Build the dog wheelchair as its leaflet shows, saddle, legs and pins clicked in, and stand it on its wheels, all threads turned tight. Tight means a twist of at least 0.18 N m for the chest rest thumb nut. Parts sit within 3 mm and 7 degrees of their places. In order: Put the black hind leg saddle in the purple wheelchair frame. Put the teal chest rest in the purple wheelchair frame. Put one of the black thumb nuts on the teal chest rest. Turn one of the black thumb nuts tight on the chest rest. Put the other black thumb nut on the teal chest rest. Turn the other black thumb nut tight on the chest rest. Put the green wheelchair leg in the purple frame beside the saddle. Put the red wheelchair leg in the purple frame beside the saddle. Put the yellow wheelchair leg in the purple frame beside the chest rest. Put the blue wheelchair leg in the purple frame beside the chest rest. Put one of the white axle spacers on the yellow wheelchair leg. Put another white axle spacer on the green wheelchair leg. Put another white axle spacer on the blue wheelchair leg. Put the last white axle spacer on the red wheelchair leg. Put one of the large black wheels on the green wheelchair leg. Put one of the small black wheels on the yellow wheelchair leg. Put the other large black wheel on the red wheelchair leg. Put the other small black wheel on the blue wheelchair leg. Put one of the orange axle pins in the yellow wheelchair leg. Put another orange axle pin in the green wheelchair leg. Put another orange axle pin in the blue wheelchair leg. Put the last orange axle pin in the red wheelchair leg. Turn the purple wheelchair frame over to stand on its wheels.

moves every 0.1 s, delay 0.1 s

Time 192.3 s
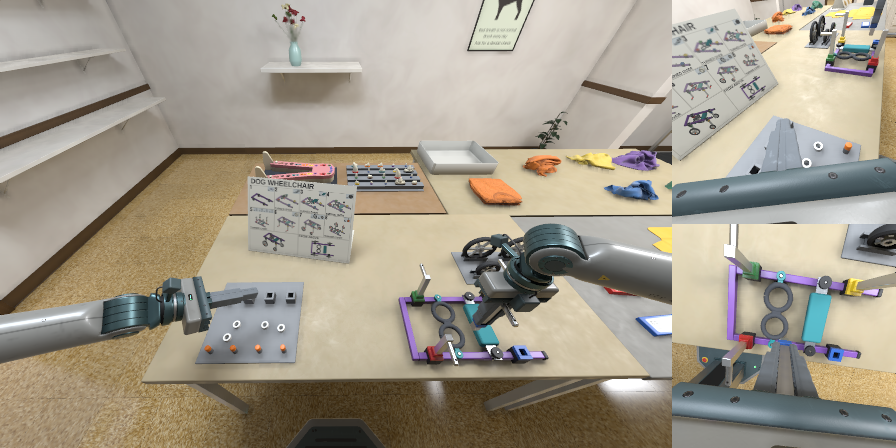C544 R600641312499600499600501503015e667562261 L445644332571550549557500418000e339568252 E500543

R577500479
R569505481
R557511484
R539515488
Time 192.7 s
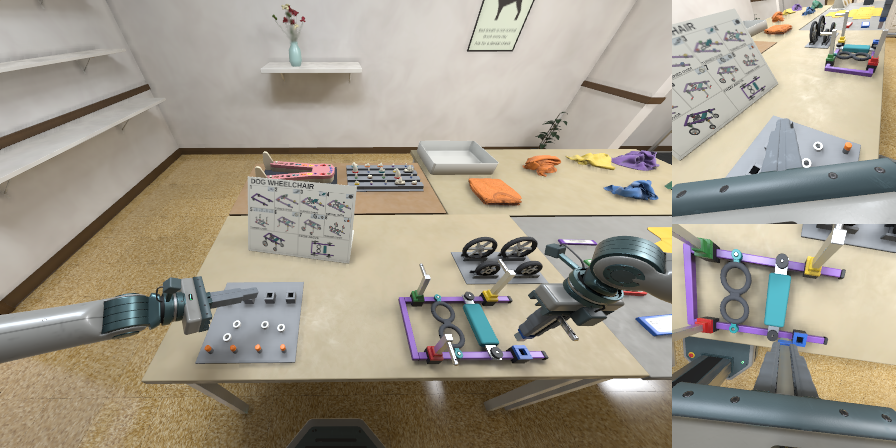C543 R622642307499600499600501503015e671555242 L445644332571550549557500418000e339568252 E500543

R524515493
R511511496
hold
hold
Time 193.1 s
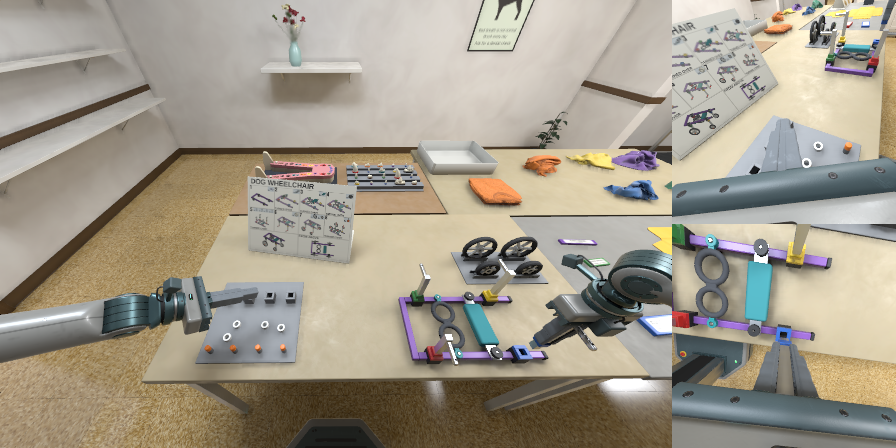C543 R631647305500600499600500503015e671552235 L445644332571550549557500418000e339568252 E500543

hold
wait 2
R498499499
hold
hold
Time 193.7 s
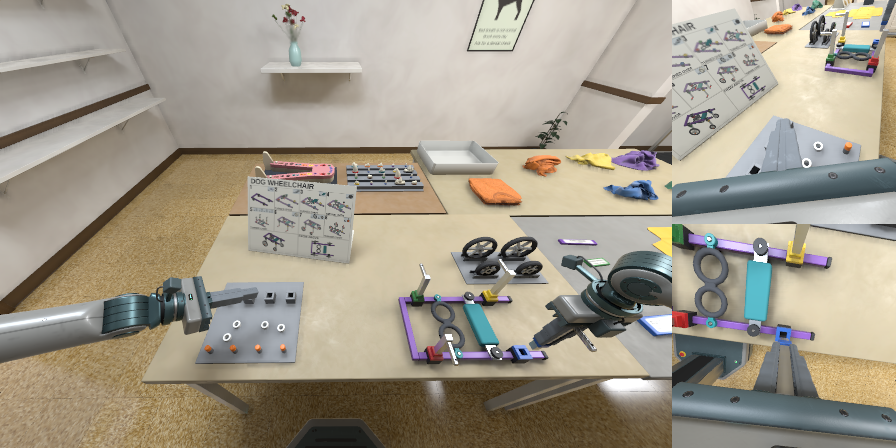C543 R631647305500600499600500503015e671552235 L445644332571550549557500418000e339568252 E500543

hold
hold
R499505500
R499513500
R499522501
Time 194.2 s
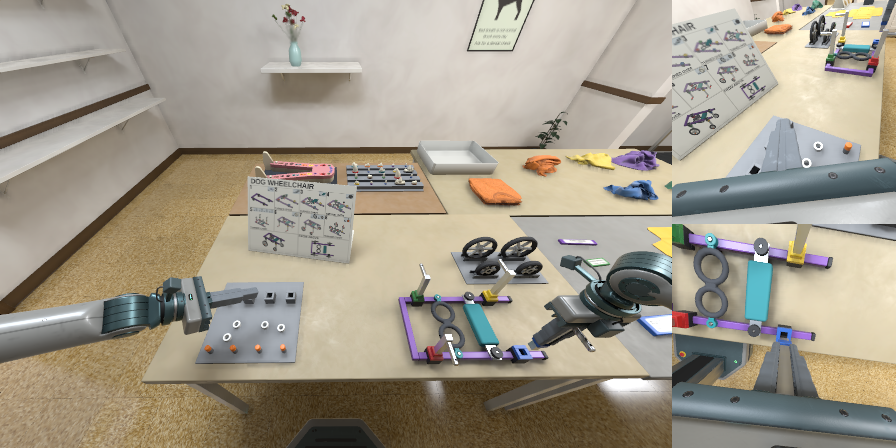C543 R630649305500600499600500503015e671553236 L445644332571550549557500418000e339568252 E500543

R499526501
R500523500
R500517499
R500510499
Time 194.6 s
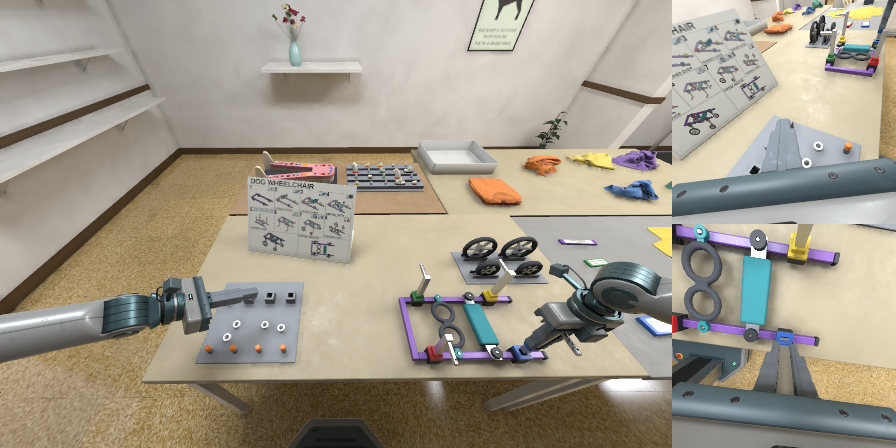C544 R630656305500600499600500503015e671555239 L445644332571550549557500418000e339568252 E500543

R500506499
R500503499501500500500
hold
hold
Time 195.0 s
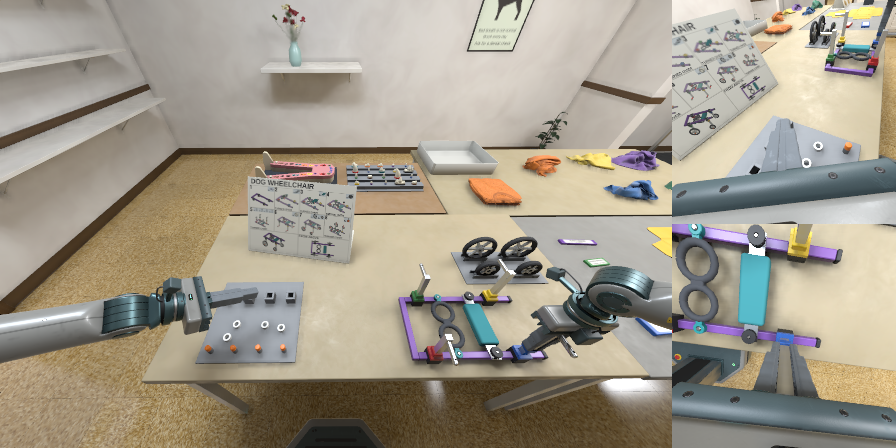C543 R630659305500600500600500503015e671556240 L445644332571550549557500418000e339568252 E500543

hold
R499504500
R499510500
R499517500
R500520500
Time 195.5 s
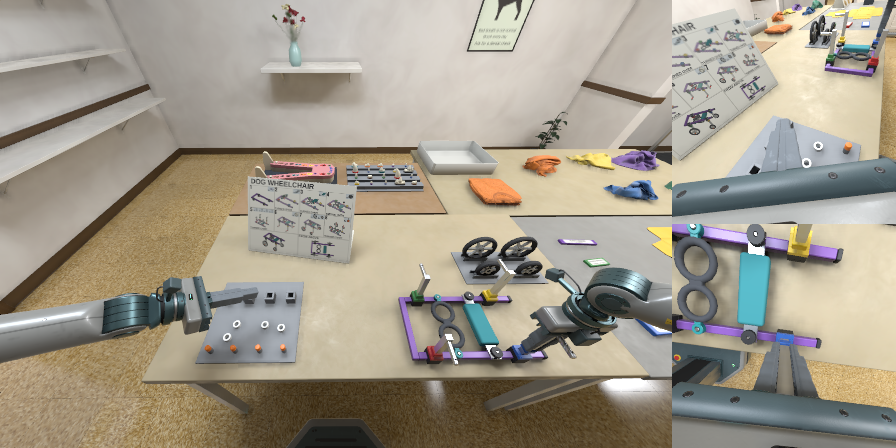C543 R630660305500600500600500503015e671556241 L445644332571550549557500418000e339568252 E500543

R500518500
R499513499
R499511499
hold
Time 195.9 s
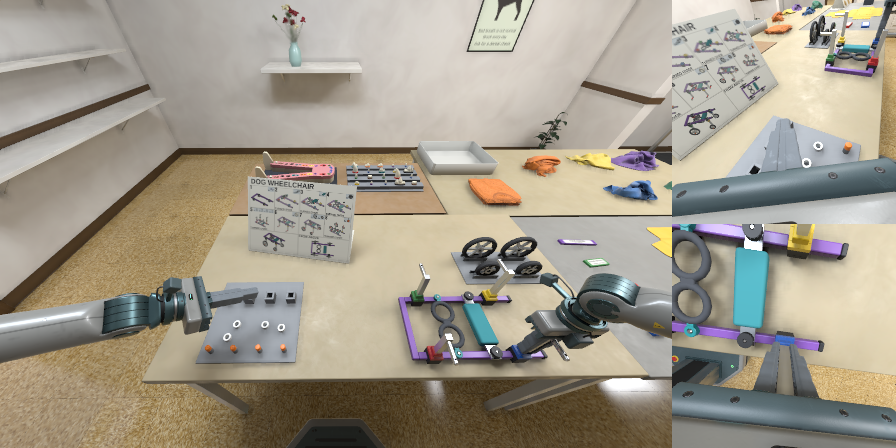C543 R631665306500600500600500503015e671558243 L445644332571550550557500418000e340568253 E500543

hold
R499503499
R499497499
R499495499
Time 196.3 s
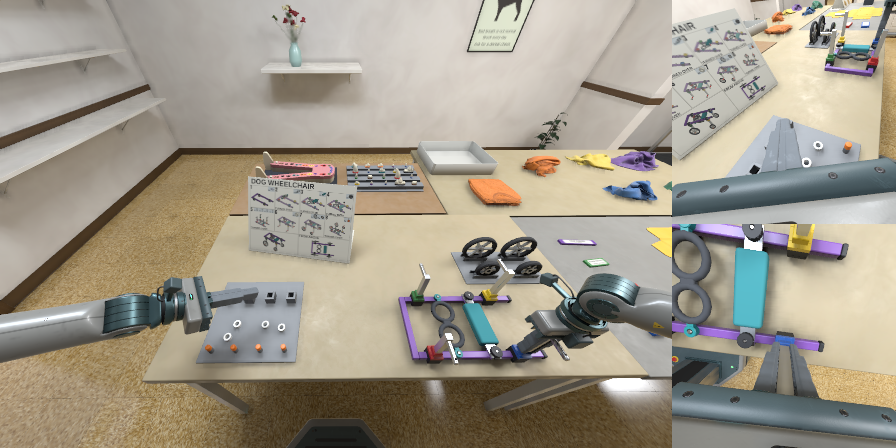C543 R630665306500600500600500503015e671557243 L445644332571550549557500418000e340568253 E500543

hold
hold
hold
hold
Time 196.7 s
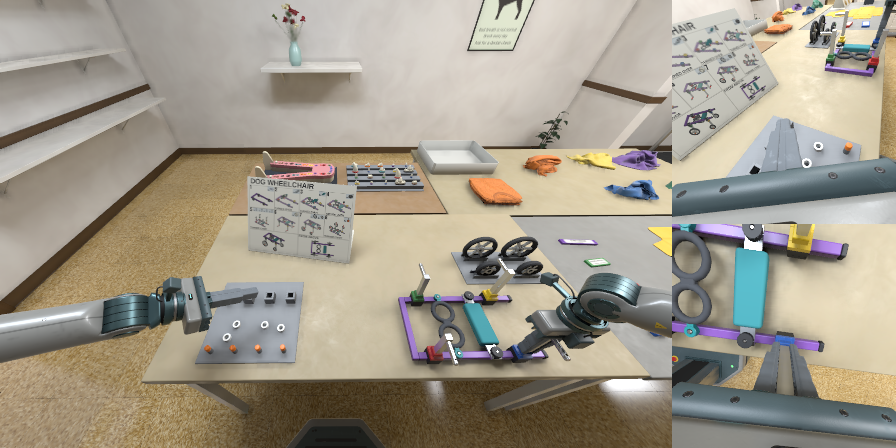C544 R630664305500600500600500503015e670557242 L445644332571550549557500418000e339568252 E500543

hold
R500499499
R500501499500500501521
hold
hold
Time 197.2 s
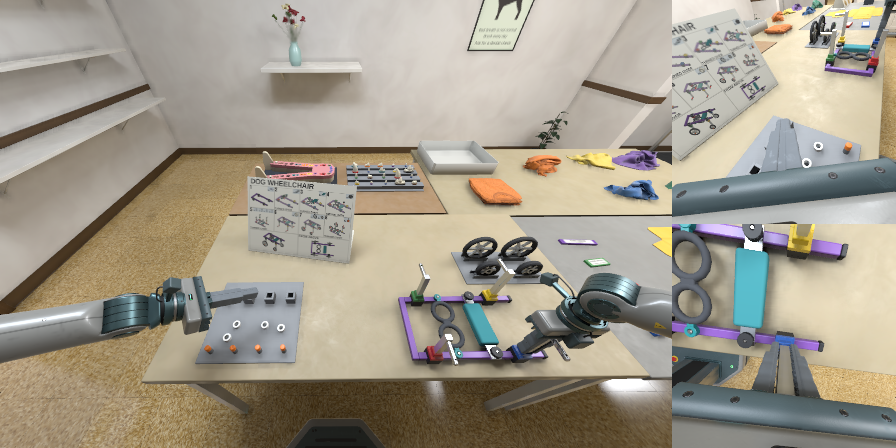C544 R630664305500600500600500503036e670557242 L445644332571550549557500418000e339568252 E500543

hold
R500498499
R500489499
R499476499
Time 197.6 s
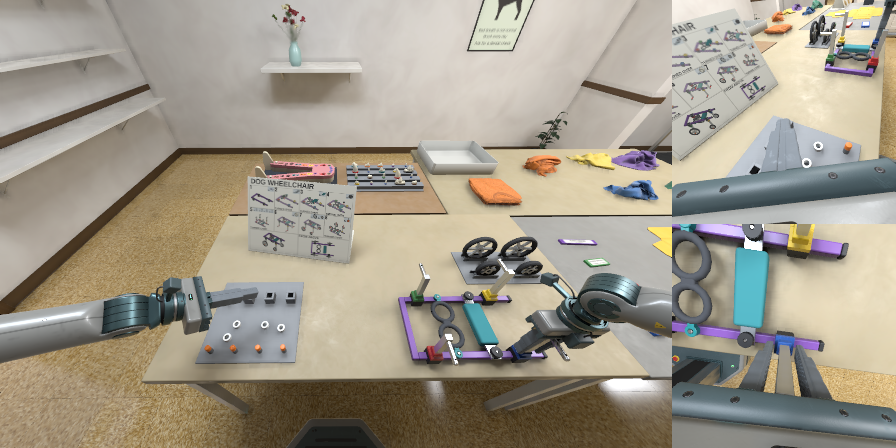C543 R630664305500600499600500503036e671557242 L445644332571550549557500418000e339568252 E500543

R499458499
R499444499e500489481 Le500500500
R499436499e500490479
R496436500500499501500
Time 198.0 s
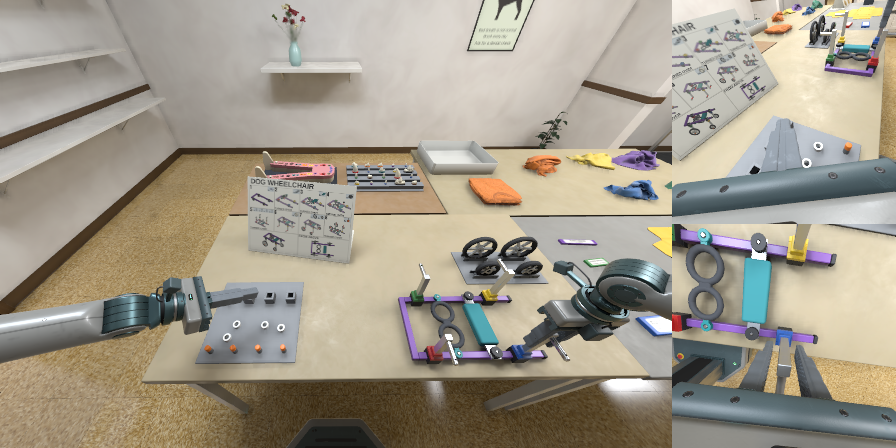C543 R630650305500600500600500503036e671554238 L445644332571550549557500418000e339568252 E500543

R487445503500497502500
R474460507500493503500
R456480513501489505500
R441496518501485507500
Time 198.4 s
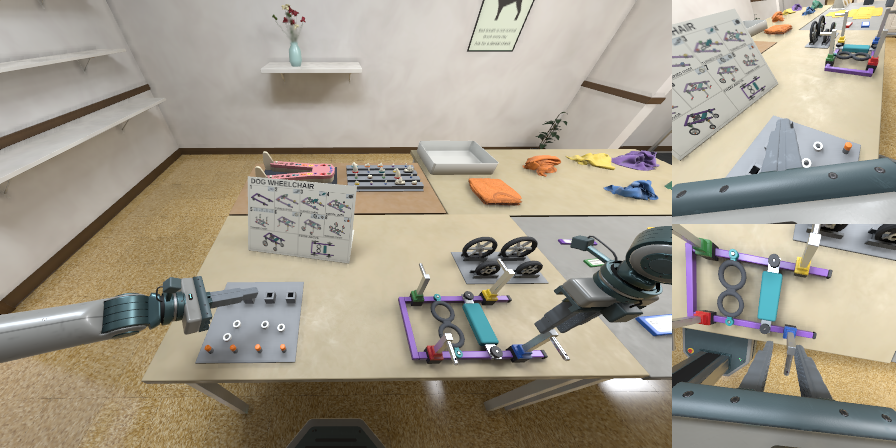C543 R625633307498600500600502508036e671552235 L445644332571550549557500418000e339568253 E500543

R430508521502483508500
R425513522503482509500
R423516522504481509500e489521563
R423516522505481509500e485520564
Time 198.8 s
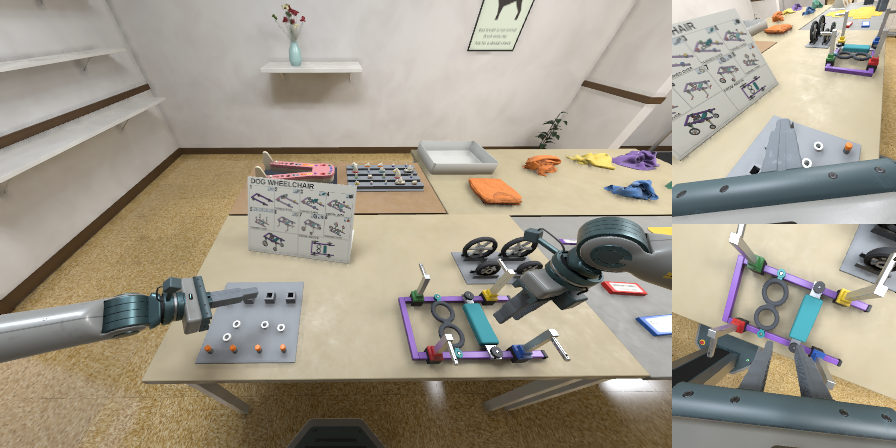C544 R598636315487599501595512530036e669559256 L445644332571550549557500418000e339568252 E500543

R423515523505481509500e481522565
R423515523506481509500e477526563
R423516521506481509500e473528561
R423516520507481509500e469528559
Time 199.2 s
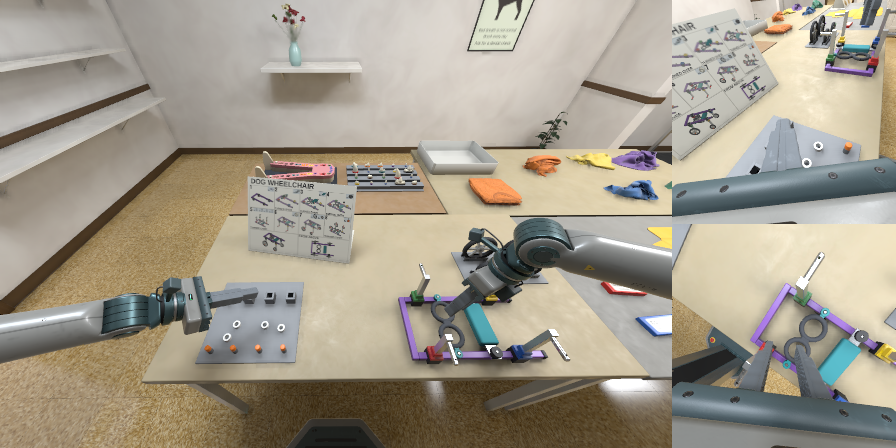C544 R572642322477597503584518551036e661568277 L445644332571550549557500418000e339568252 E500543

R423516516507482509500e465529556
R422516512508482509500e463530552
R421516507509482509500e460532548
R421516502509482509500e458533544
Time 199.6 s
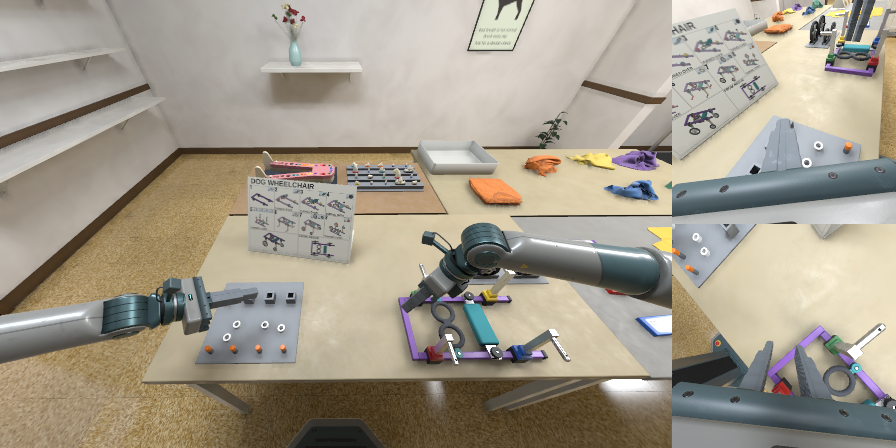C544 R549647326468595504571521567036e652575292 L445644332571550549557500418000e340568252 E500543

R421516498509482508500e455534542
R421515495510483508500e452535538
R421515493510483508500e448536535
R421515491511483509500e447536530
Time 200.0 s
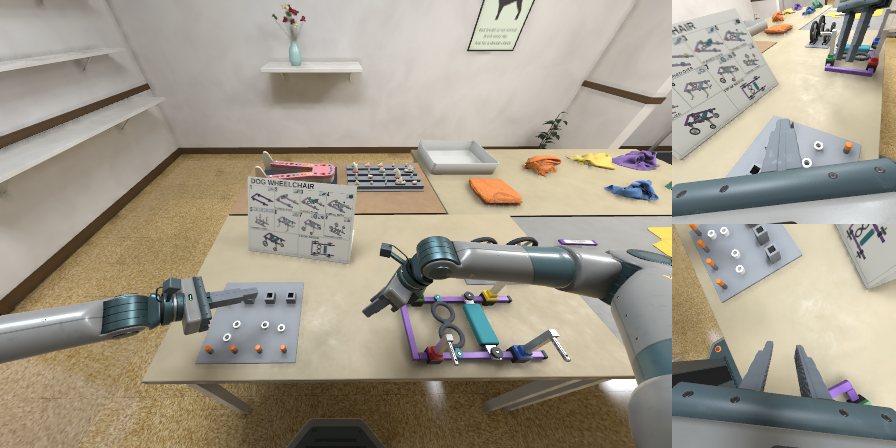C544 R522652325459591506553519583036e636586306 L445644331571550549557500418000e340568252 E500543

R421515491511483509500e445536526
R422515491512483508500e443535523
R422515492512484508500e440533520
R423516492512485508500e440532516
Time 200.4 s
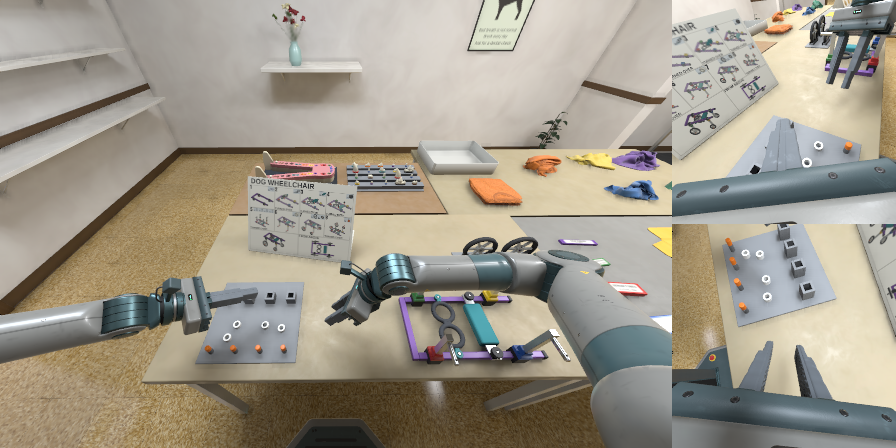C544 R495657322449586507534512593036e617598316 L445644331571550549557500418000e340568252 E500543

R427518493511486507500e442530511
R434521494510488506500e446528507
R449520497508492504500e457522503
R464518499505495503500
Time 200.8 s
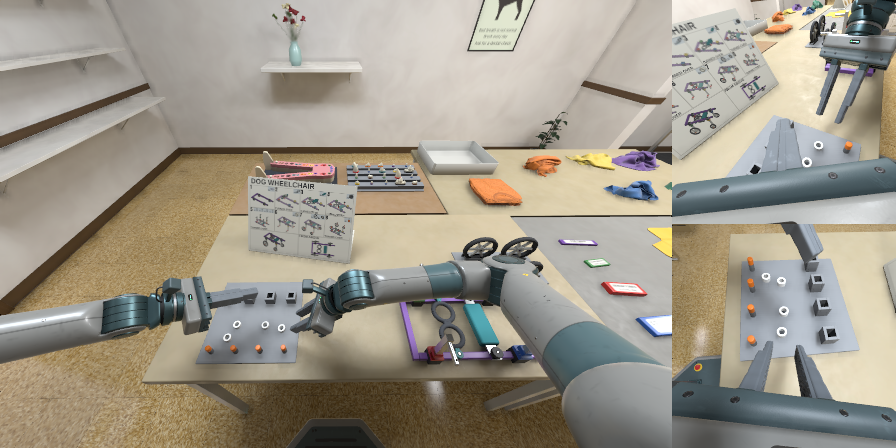C544 R471664319441580508517503598036e597608321 L445644331571550549557500418000e340568252 E500543

R481511500503498502500
R493506500
hold
hold
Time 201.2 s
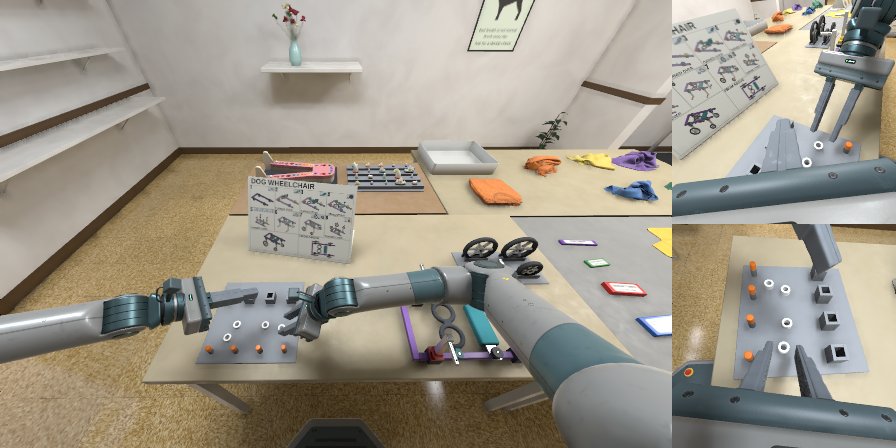C544 R464668319439579509514500599036e589613320 L446644331571550549557500418000e340568252 E500543

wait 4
R502499499
hold
R502499499
hold
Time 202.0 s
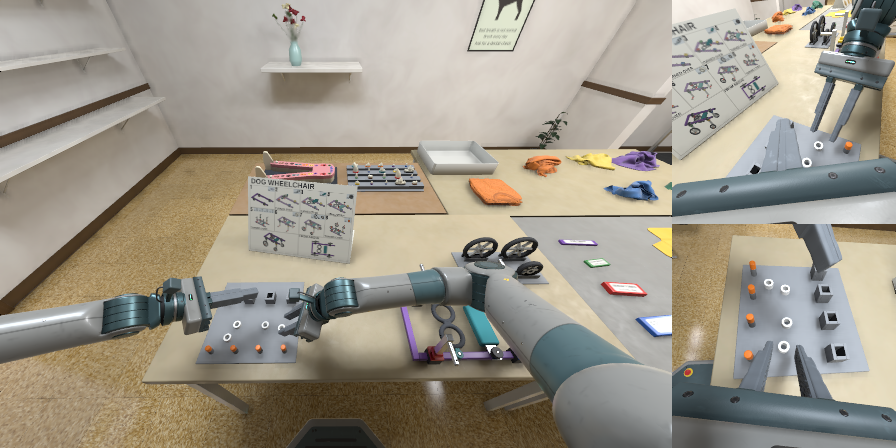C544 R464668319439579509515500599036e590613320 L446644331571550549557500418000e340568252 E500543

hold
R493508501
R486517502
R483521502
R486517502
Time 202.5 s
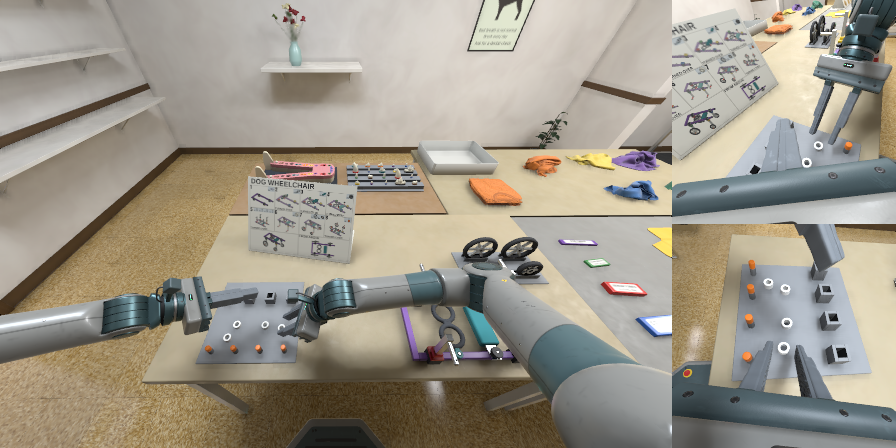C544 R462671320439579509514500599036e588614320 L445644331571550549557500418000e340568252 E500543

R492510501
hold
hold
hold
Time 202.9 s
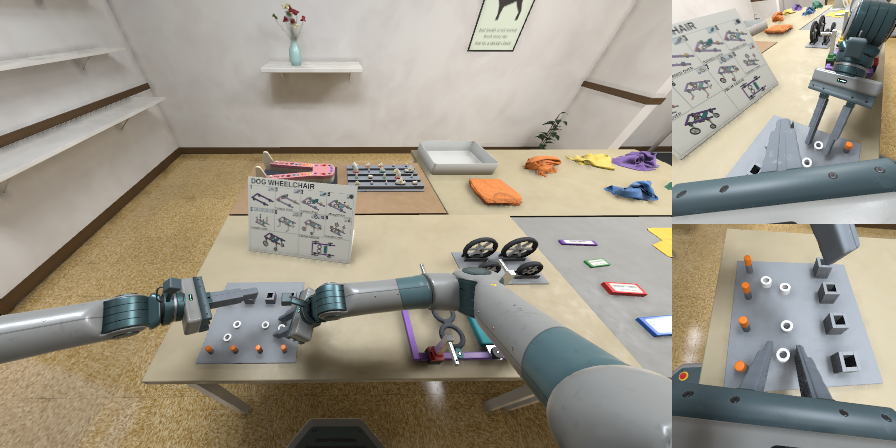C544 R458675320439579509515500599036e584617319 L446644331571550549557500418000e340568252 E500543

hold
R501499499500500500464
hold
hold
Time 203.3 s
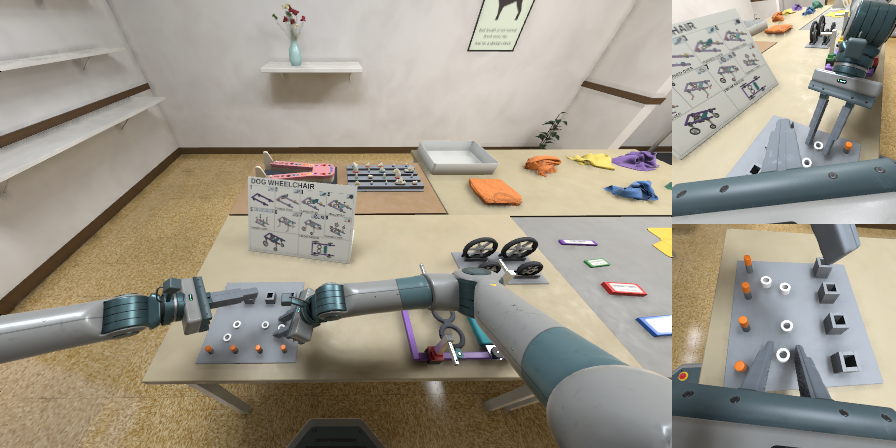C544 R458675320439579509515500599021e584617319 L446644331571550549557500418000e340568252 E500543

hold
R501498499
R501491499
R503482499e501489508
R511471497497501500500
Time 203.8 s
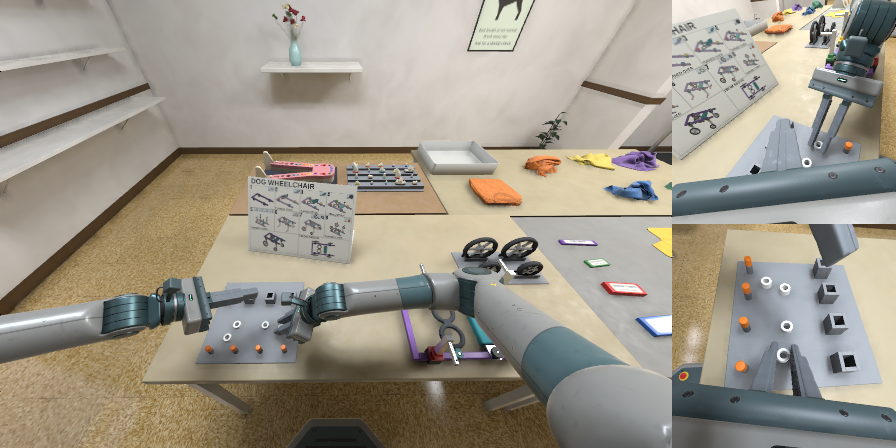C544 R458674320439579509515500599020e584617319 L446644331571550549557500418000e340568252 E500543

R522464494493503499500
R539462490487505497500
R553463486482507496500e543468505
R565465484479508495500e552464501
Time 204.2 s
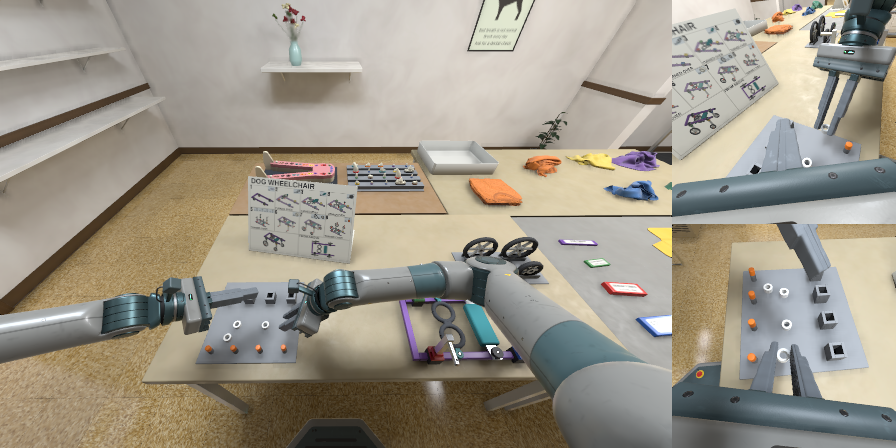C544 R467663319441581504519509598020e590610322 L446644331571550549557500418000e340568252 E500543

R571467482477510494500e557463496 L504499498
R574468482476510492500 L515500498500501501500
R574467481476511491500 L530502497500503502500
R575467481476511490500 L551504496499506503500
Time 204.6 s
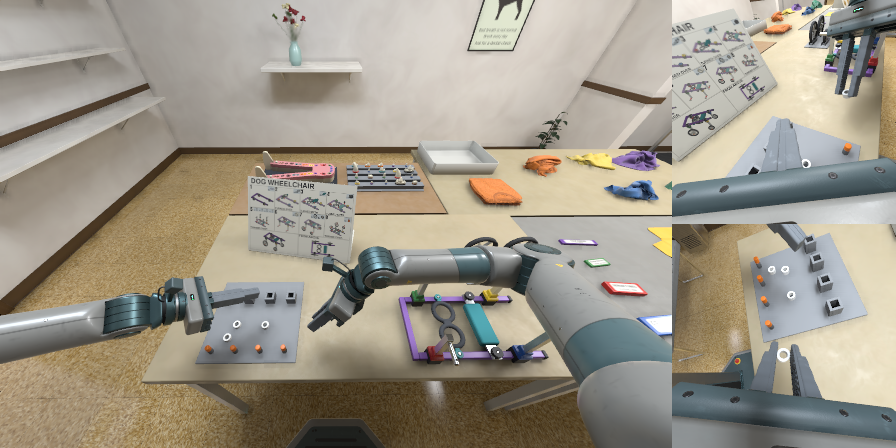C544 R490652314447584490531531590020e608599321 L448644331571551549557500418000e340569252 E500543

R575467481477511489500 L567506495499507504500
R575468482477511489500e551462476 L579506494499508504500
R575469481478511488500 L583506493499509505500
R576471481478511487500 L583505493499509504500e548539569
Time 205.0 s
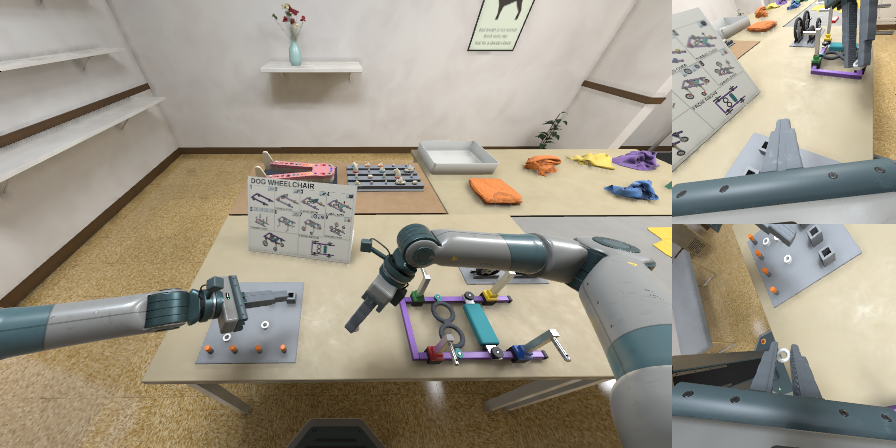C544 R515641308455586474548547574020e627587314 L470646330573554542550501413000e346581266 E500543

R577474481479511486500 L583506493499509505500
R578480481479511485500 L582506493499509504500
R580486481480510484500 L582506493499509504500
R581491481480510483500 L582506493499509504500
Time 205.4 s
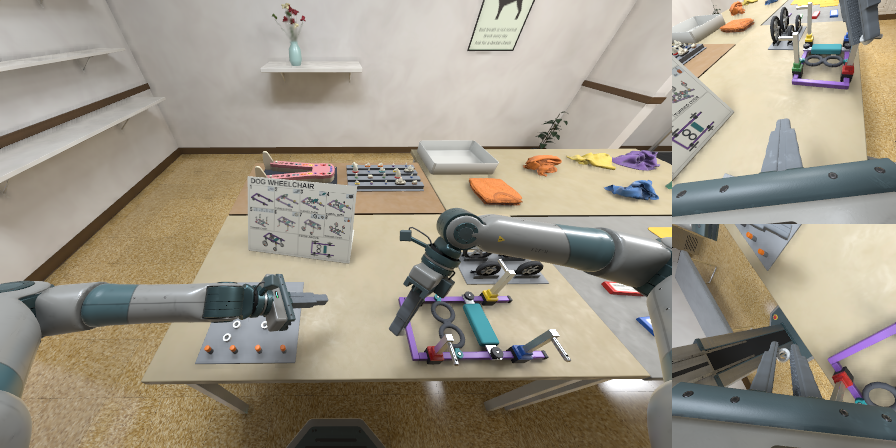C544 R544632302466584458567553552020e646574300 L501649329574559532539502408000e368596294 E500543

R581495480481510483500e530480461 L582505493499509504500
R581497480482510482500 L582506493499510504500
R582498480483510481500 L581506492499510504500
R582498481483510480500 L581506492499510503500
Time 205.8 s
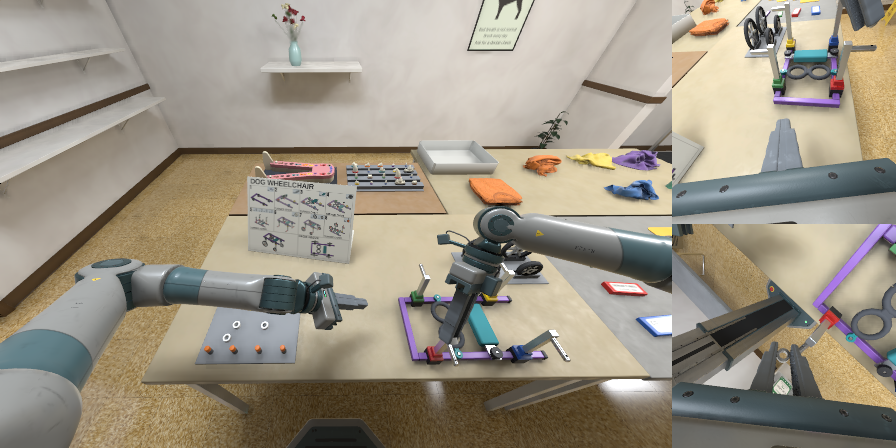C544 R568632297475580446580549535020e654569289 L525651328575562524529502404000e387602309 E500543

R582498481484509479500 L580505492499509503500
R582497481484509478500 L580505493499509503500
R582497481485508477500 L580505493499509503500
R581497482486508477500 L580505493499510503500
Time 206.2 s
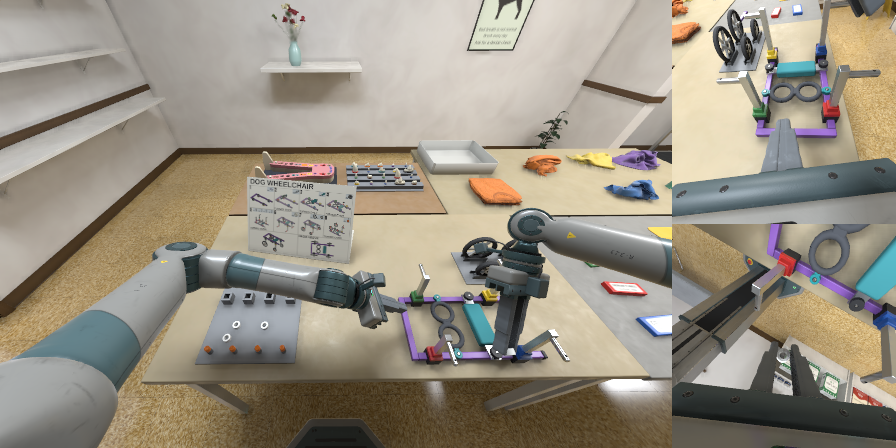C544 R595631292486574434593533517020e661566277 L553654326574565515518501402000e415603322 E500543

R579498482487507477500 L578506493499509502500
R572502485488506479500e505495485 L570509494499508502500e579475513
R561508488490504482500e503495494 L559515494499507502500e570472509
R544518495493503486500e499499504 L541522497500505501500e556473506
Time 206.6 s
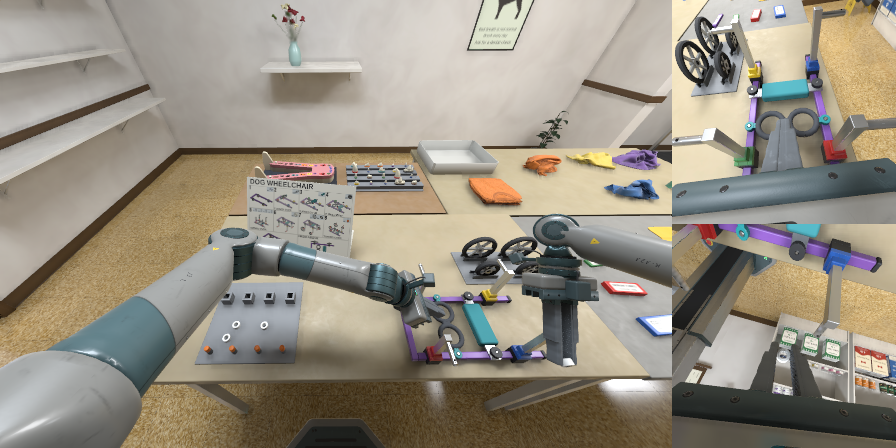C544 R621631287497565424599511505020e664564268 L579657325573568506507500400000e443598329 E500543

R528526500496501490500e496504510 L525529499500503500500e539486501
R514528503 L510529500e522499497
R505524504 L503525500e511508495
R501515502 L499517499e506510495
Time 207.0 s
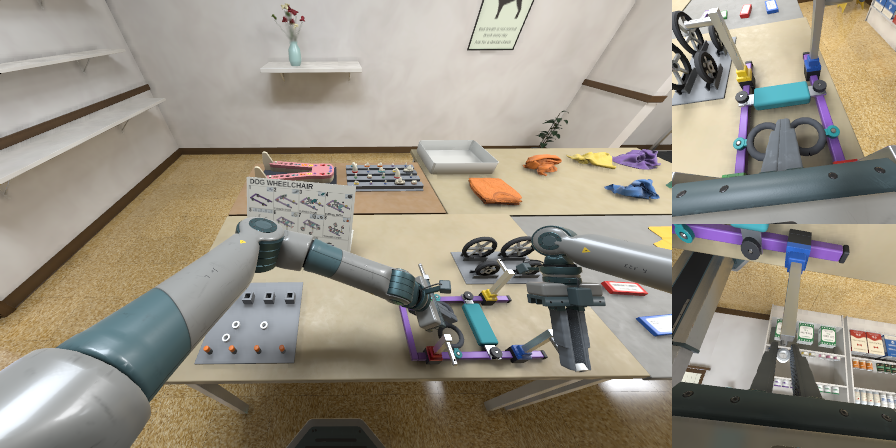C544 R630640288503561421600500503020e663564271 L588667325573568502504500400000e459593330 E500543

R500507500 L499511498e504507497
L499505499e503503498
Le503501499
L499505499500500501500
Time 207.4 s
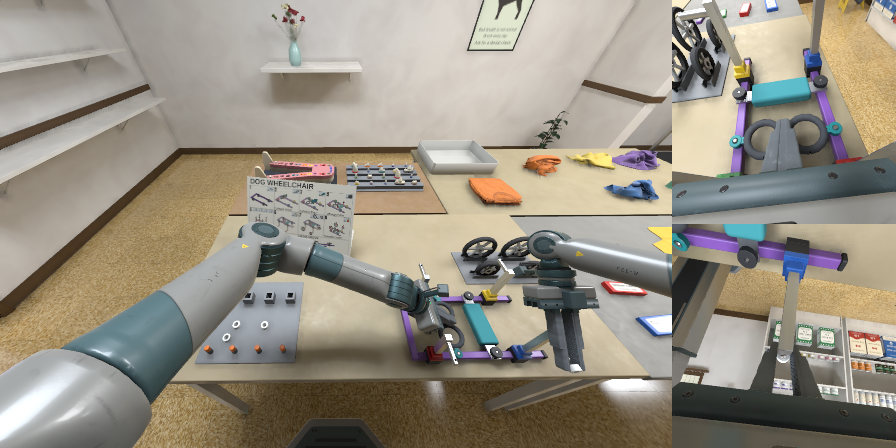C544 R631642288503562421600500504020e663565272 L589669325574567503504500400000e459595330 E500543

R499500500
hold
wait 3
R498499500
hold
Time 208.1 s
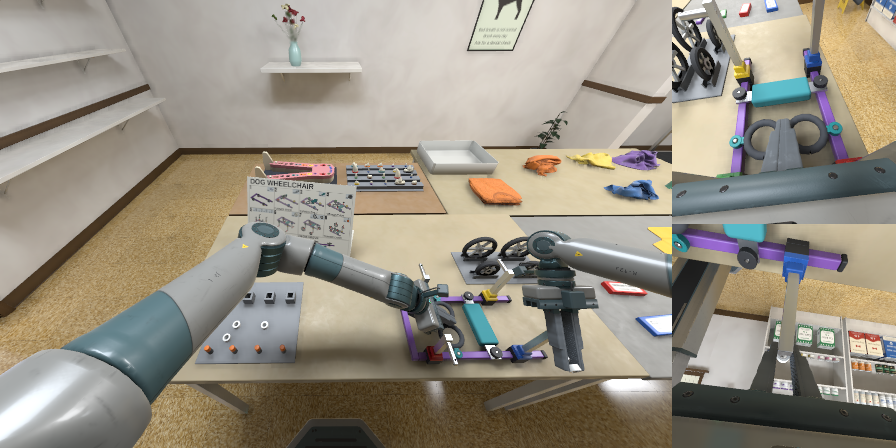C544 R631643288503562421600500504020e663565272 L589669325574567503503500400000e459595330 E500543

hold
hold
hold
R497498499500503500500
R496498499500505500500
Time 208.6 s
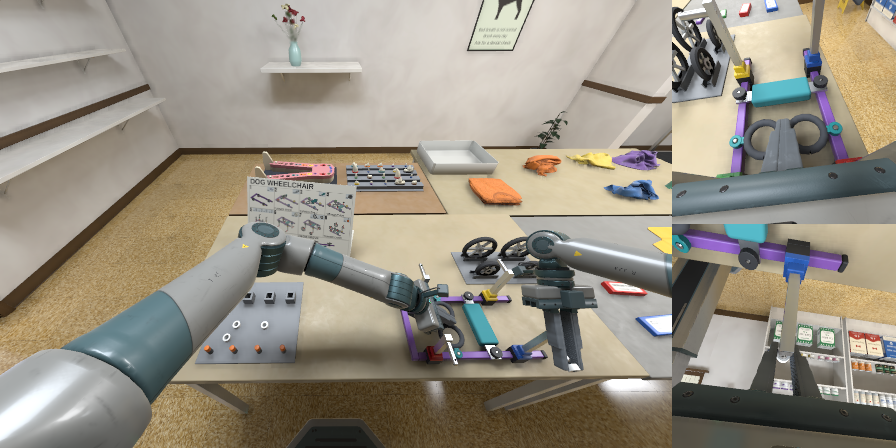C544 R630642288502562421600500503020e663565272 L589669325574567503503500400000e459594330 E500543

R496498501500505500500
R497499502
R499499505
R499499507
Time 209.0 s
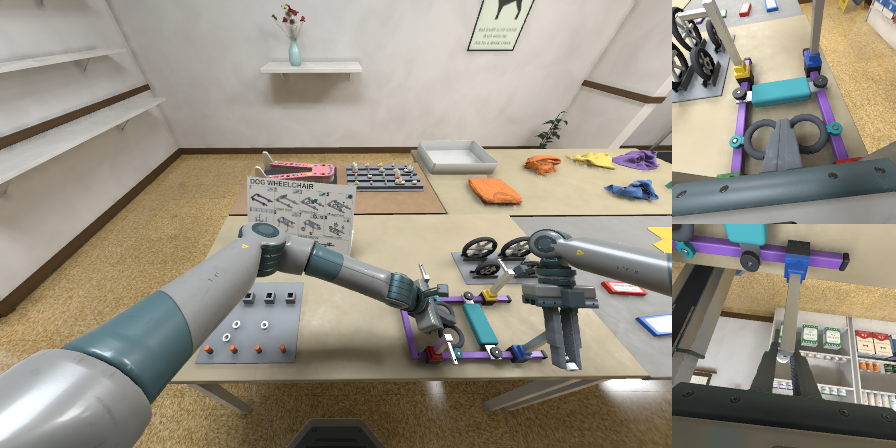C544 R629642289499562421600500499020e663565272 L589669325574567503503500400000e459594330 E500543

R500499506
hold
hold
R499499501
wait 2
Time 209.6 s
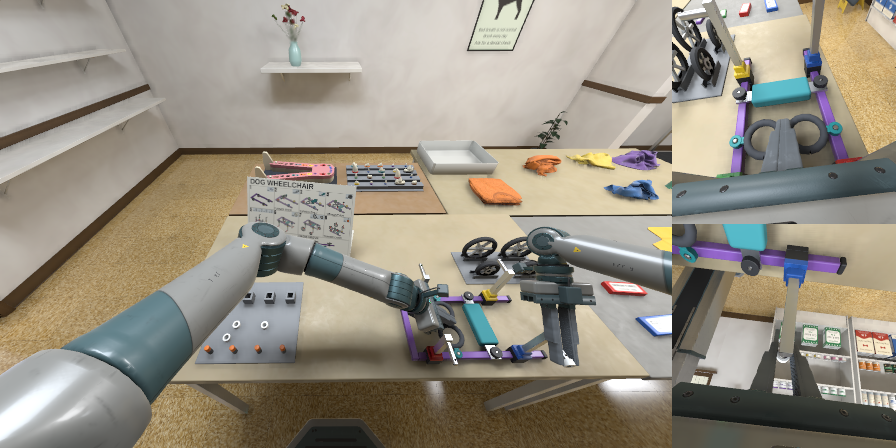C544 R630642291499561421600500499020e662566273 L589669325574567503503500400000e459594330 E500543

R499499506
R499499513
R499499523
R498499530e489501526
R497499529e489498526
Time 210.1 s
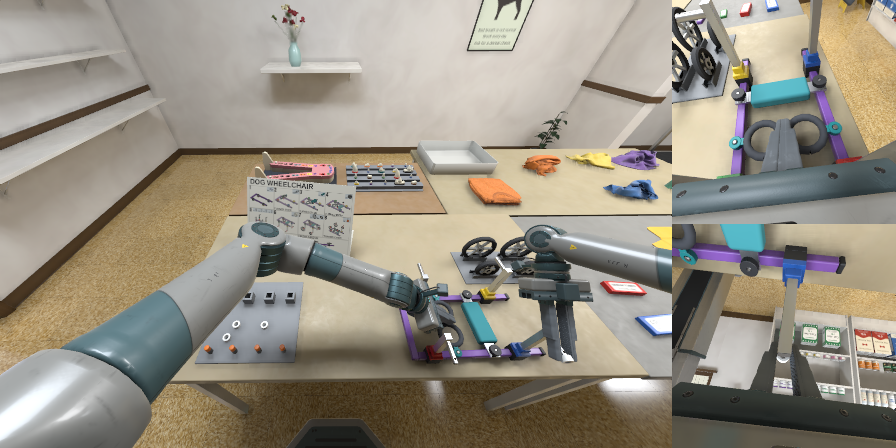C543 R630642294499561421600500499020e661566276 L588669326574568503504501400000e459594330 E500543

R498499521e492496519
R497499513
L500505492
hold
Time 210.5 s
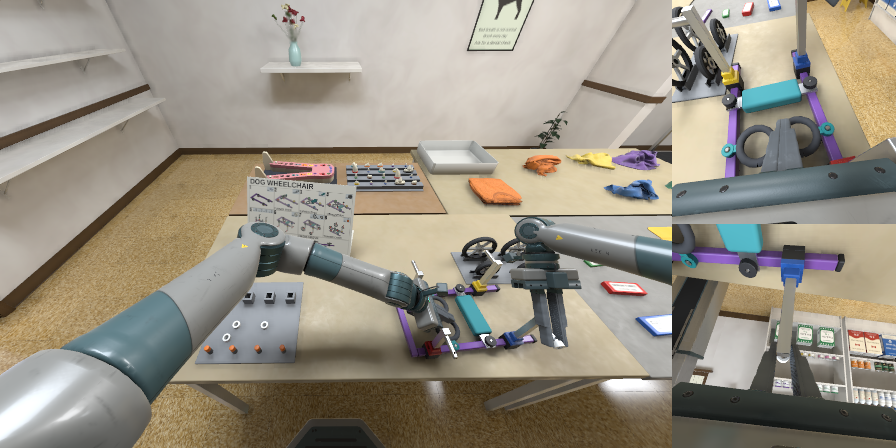C544 R631642300503561421600499502021e658565282 L588669327574568504504502400000e459595330 E500543

hold
L500497492
L500489492497501501500
L500478493495499500500
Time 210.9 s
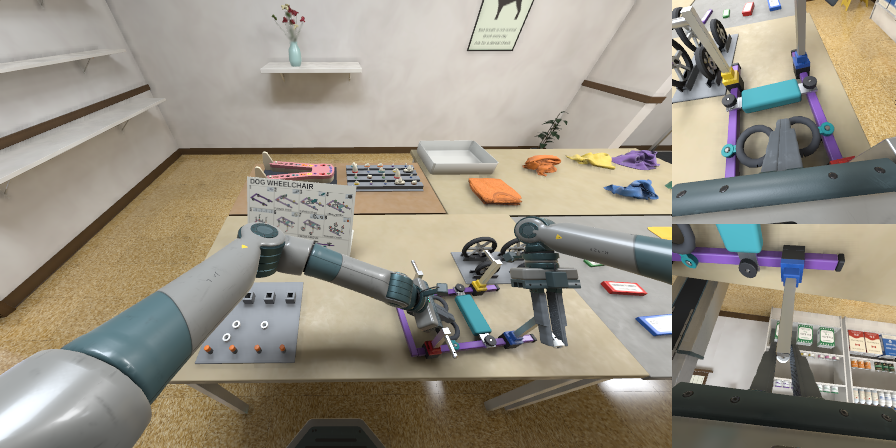C543 R630642300503561421600499502021e658565283 L588669326573568505505502400000e459595330 E500543

L501469495492495499500
L500471496487488499500
L499479497481482499500
L499489499475478498500
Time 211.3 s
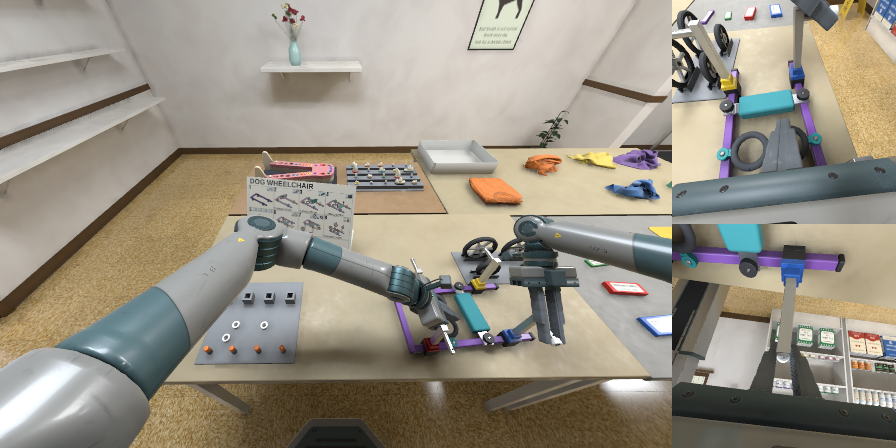C544 R629642301501561421600499501021e658565282 L589661324574567502509493401000e457591331 E500543

L499495500472475497500
L499497500470474497500
L499498499469474497500
L499498499469474497500
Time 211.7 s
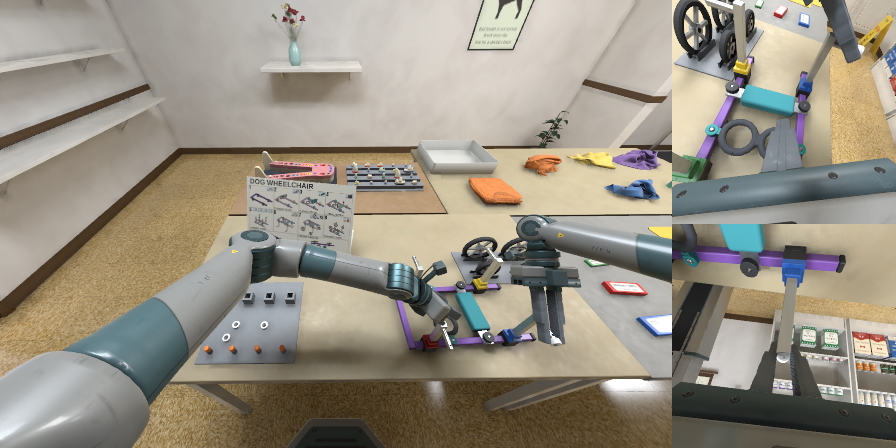C544 R629642301499562421600500499020e658565282 L589658324575566502534463414000e454600327 E500543

L499498499469474497500
L499498499469474497500
L499497500468475496500
L499498500468475496500
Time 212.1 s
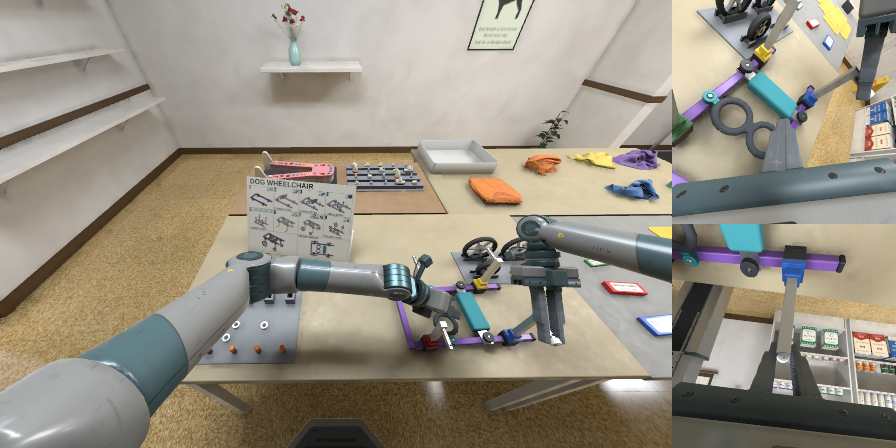C544 R629642301499562421600500499020e658565282 L589658325577563501554435447000e451612321 E500543

L499498500468476497500
L499498499468476497500
L499498499468476497500
L499498499467476497500
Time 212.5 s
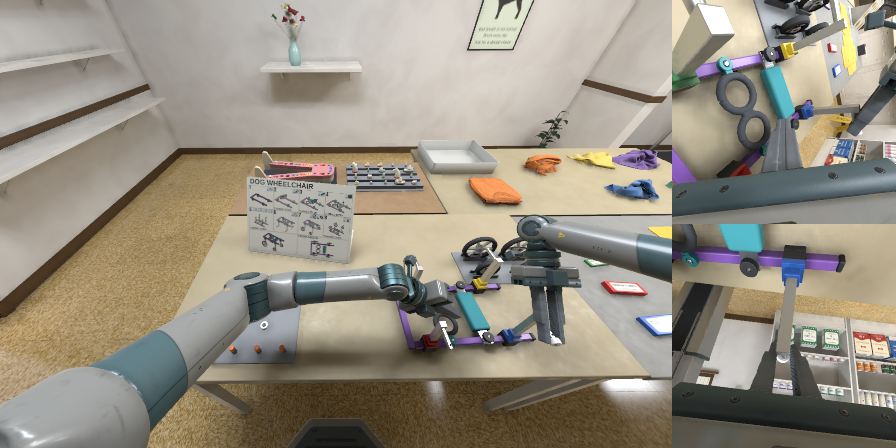C544 R629642301499562421600500499020e658565282 L588657325580560501560420492000e450622314 E500543

L500498499467476497500
L500497500467477497500
L500498499467477498500
L499498500467478498500e509522473
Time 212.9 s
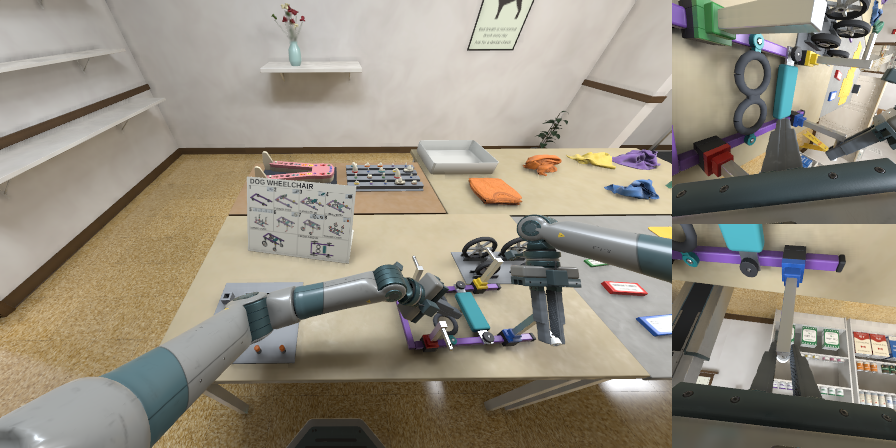C544 R629642301499562421600500499020e658565282 L589657325582557500553424539000e451631306 E500543

L499498499466478498500
L499497499466478497500
L499497499466478497500
L499498500466478498500
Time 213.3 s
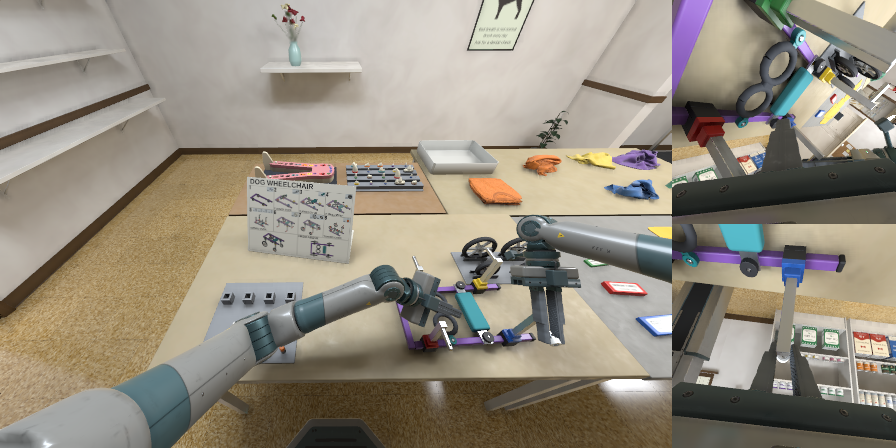C544 R629642301499562421600500499020e658565282 L589657325584554499535447577000e454638297 E500543

L499499500466479498500
L500503500469481498500
L499509499474484498500
L499519499481489499500
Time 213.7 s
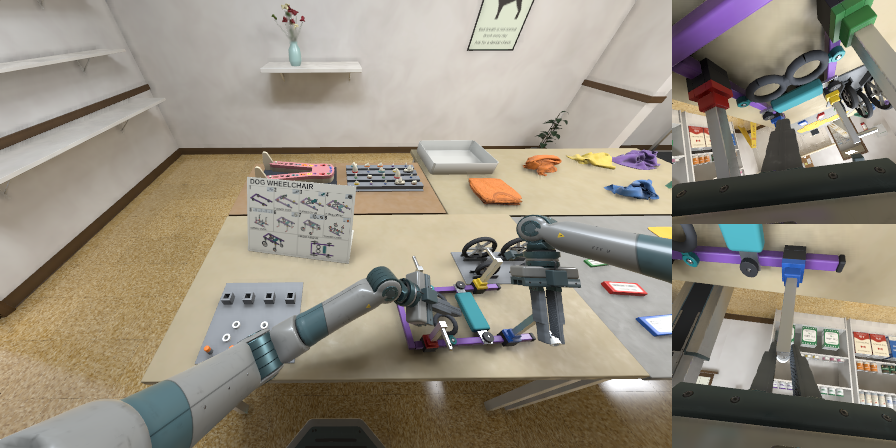C544 R629642301499562421600500499020e658565282 L589657325586551499512482598000e457644288 E500543

L499527499488493499500
L499528499
L499525499498498500500
L499517499
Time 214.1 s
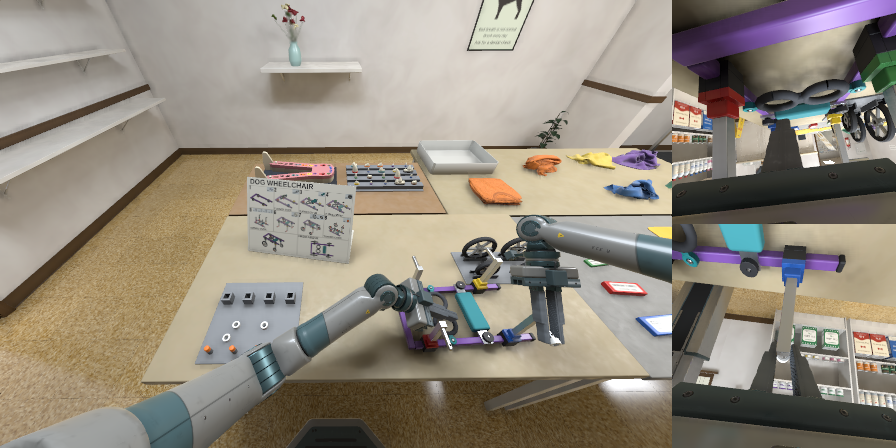C544 R629642301499562421600500499020e658565282 L589665325587550499501500600000e458647283 E500543

R499499499500500500510 L499511499
L499505499
hold
hold
